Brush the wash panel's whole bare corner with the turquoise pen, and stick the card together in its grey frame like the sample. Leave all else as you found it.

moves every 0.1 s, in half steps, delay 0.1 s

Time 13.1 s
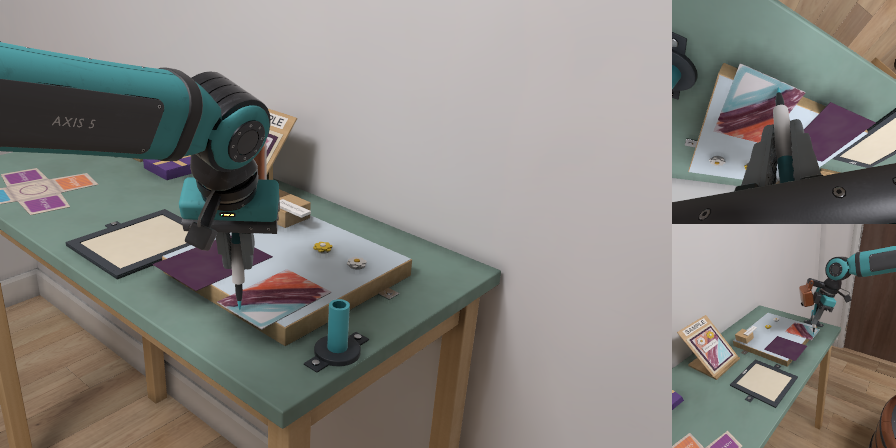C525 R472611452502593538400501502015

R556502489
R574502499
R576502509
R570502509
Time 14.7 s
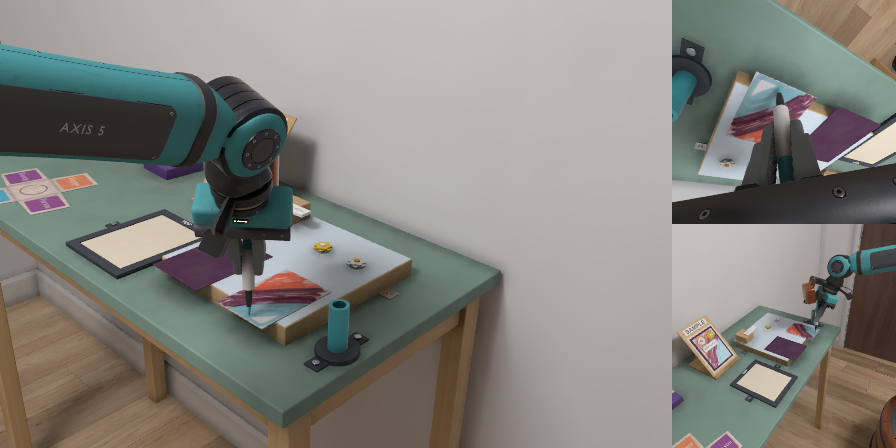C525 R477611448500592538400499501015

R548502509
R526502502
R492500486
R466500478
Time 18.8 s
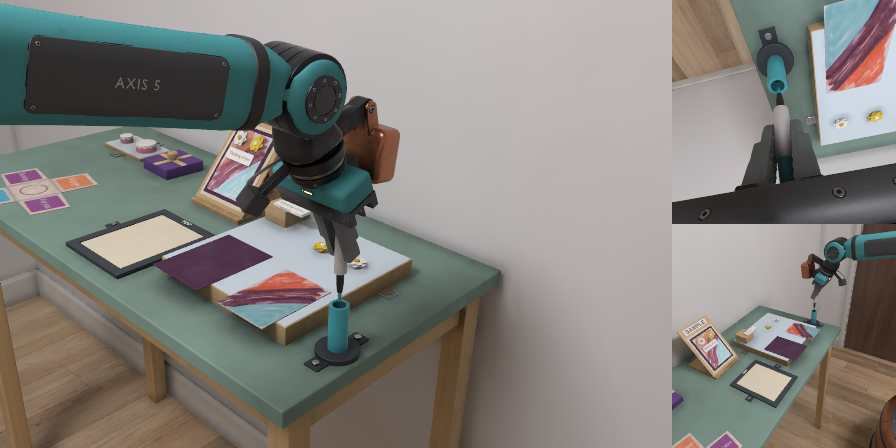C525 R506601441526593528427500568015

R500540497
R499540499
R499534499
R499524499
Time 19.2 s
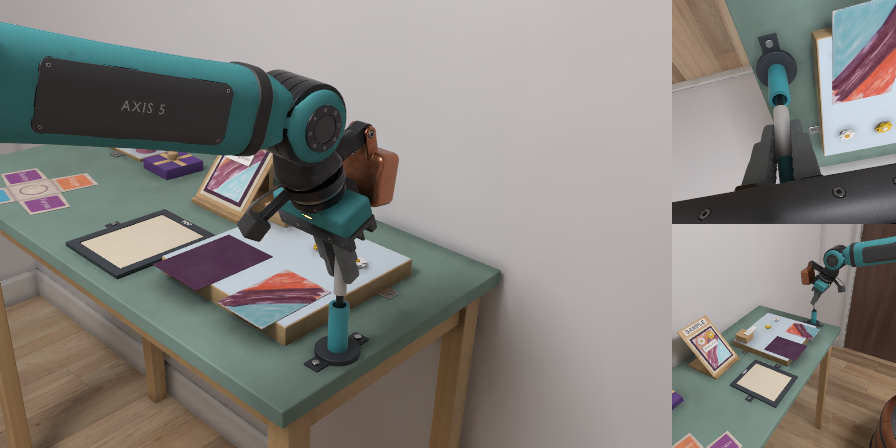C525 R506608441526593528427500568015

hold
R499504499
hold
hold
R499500499
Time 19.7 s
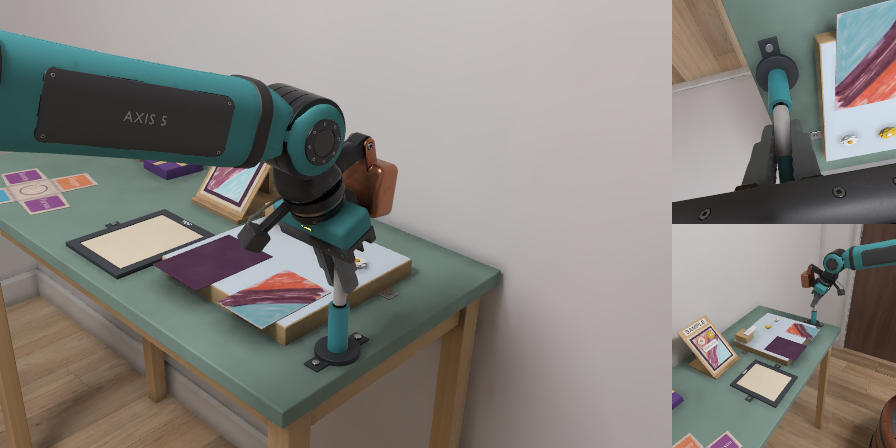C525 R506611440526593528427500568015

R499504499
R497508500
R497510500
R499510499
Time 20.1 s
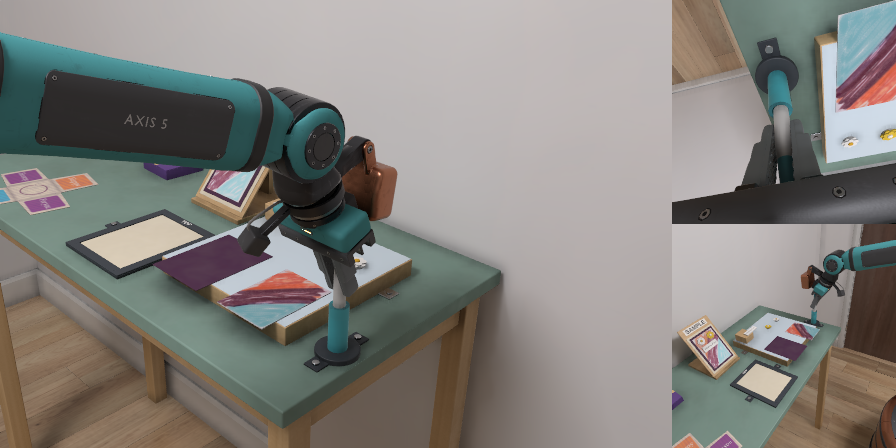C525 R506612441526593528427500568015

R499510499
R499510499
R499510499
R499508499
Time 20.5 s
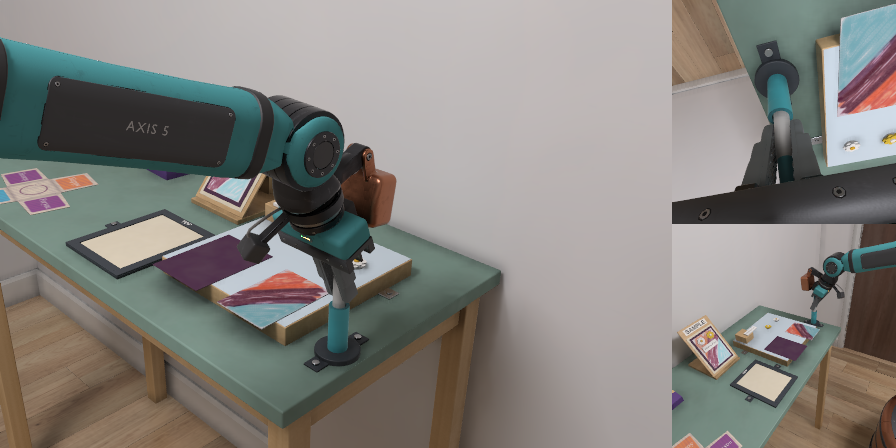C525 R506614441526593528427500568015

hold
hold
hold
R499498499500500500520
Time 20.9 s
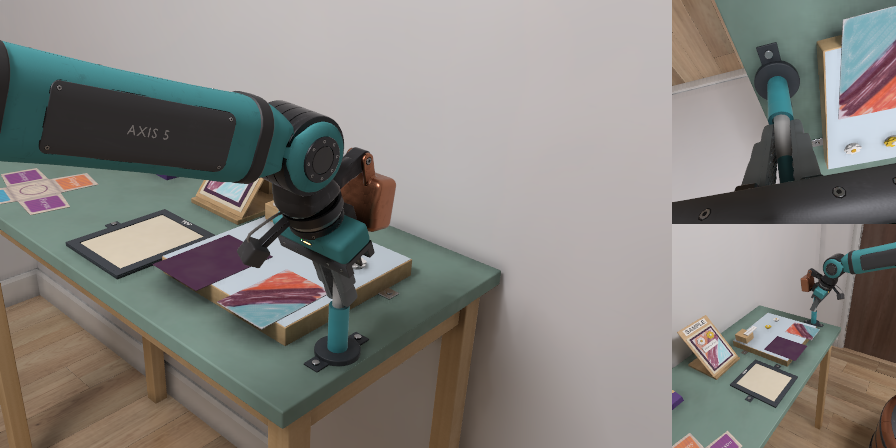C525 R506615441526593528427500568015

hold
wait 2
R499496499
R493490493
R486480485500498497500
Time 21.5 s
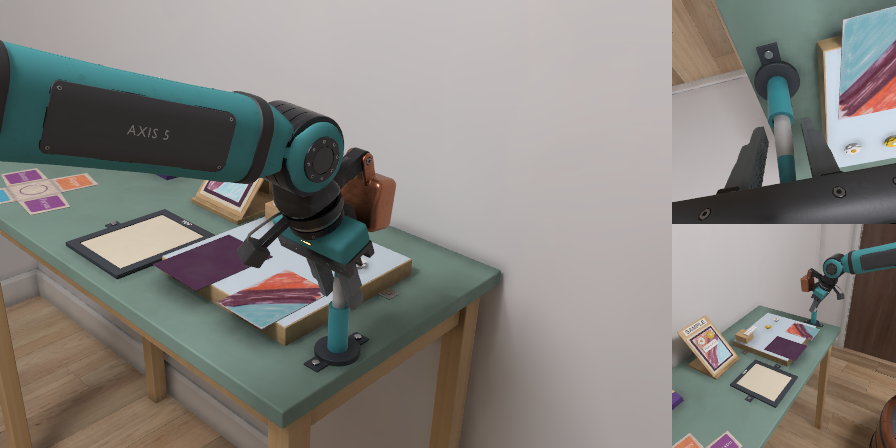C525 R506615441526593528427500568035

R476462471499494496500
R465448462497492494500
R455446465496486493500
R447456480495482488500
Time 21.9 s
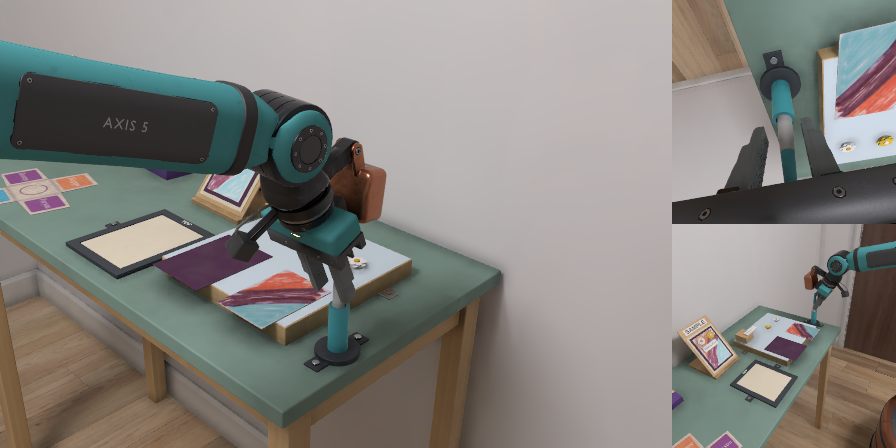C525 R503610437527592528425502566035

R443476501494474484500
R440490517491470479500
R438502528491466477500
R440504532490464478500
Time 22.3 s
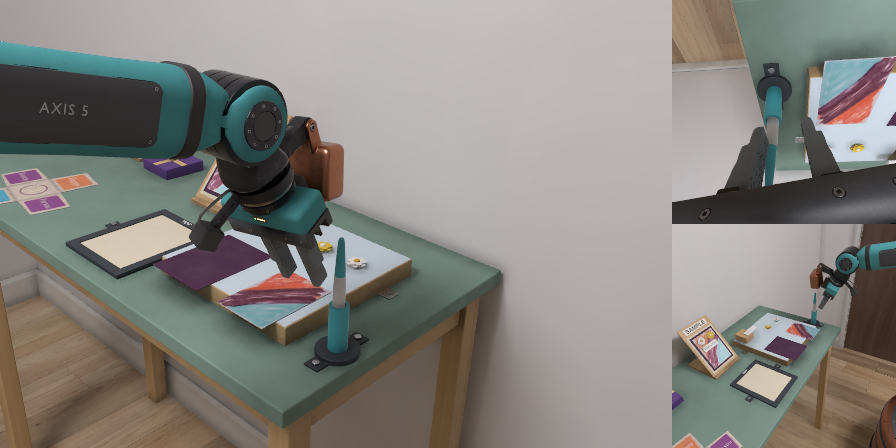C525 R492605436532590528416514552035

R440508535490464478500
R440506536491464478500
R439506536490464478500
R440506533491464478500
